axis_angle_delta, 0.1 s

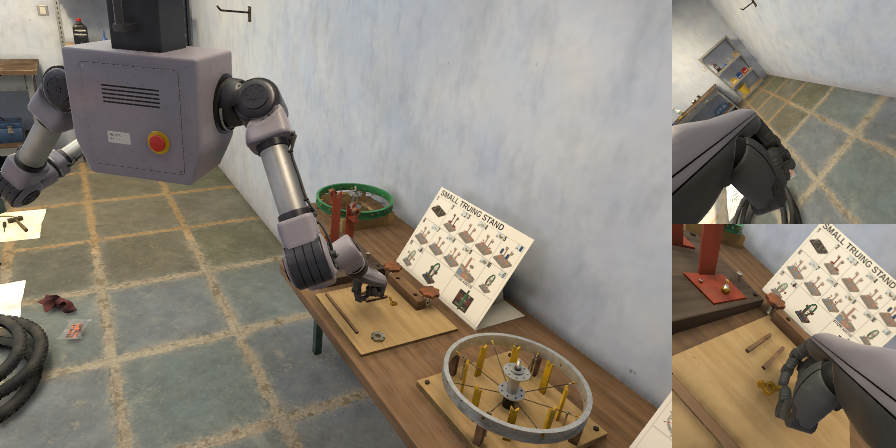R 252 -462 46, 0 0 -100, 76 -65 0, 0, tips 15 39 108, 21 52 109, 5 44 69, -11 40 61, -27 38 55. L 440 420 282, 0 0 -100, -93 -37 0, 0, tips 21 -44 81, 20 -47 125, 5 -44 74, -11 -40 66, -27 -38 60. Base. Camera -997 -592 871, 89 17 -42, 21 -98 6

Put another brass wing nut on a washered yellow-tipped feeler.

right position: 0.3 0.2 0.2; rotation: -0.01 -0.03 1.00 0.8; thumb: 0.1 0.6 -0.3; index: -0.1 -0.7 -0.4; middle: 0.0 0.0 -0.3; ring: 0.0 0.0 -0.2; little: 0.0 0.0 -0.2
left position: 0.0 0.0 0.0; thumb: 0.0 0.0 0.0; index: 0.0 -0.1 0.0; middle: 0.0 0.0 0.0; ring: 0.0 0.0 0.0; little: 0.0 0.1 0.0
base: 0.0 0.0 0.0
